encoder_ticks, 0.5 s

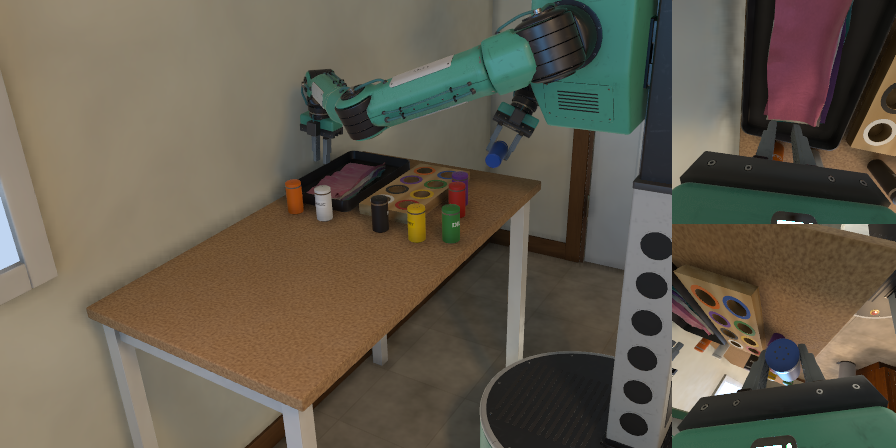R joints 54 68 -99 138 40 -33 -29, 345 -148 107, 22 62 -75, -87 -22 -43, 41. L joints 68 15 -73 59 63 -85 -48, 746 108 115, 8 1 -100, -100 0 -8, 22. Torso joints 725. Base. Camera -401 1534 779, 56 -71 -43, -81 -59 -8
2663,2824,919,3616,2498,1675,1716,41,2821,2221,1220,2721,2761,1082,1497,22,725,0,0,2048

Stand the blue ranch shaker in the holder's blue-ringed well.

2711,2818,901,3611,2446,1681,1551,35,2821,2221,1220,2721,2761,1082,1497,22,725,0,0,2048
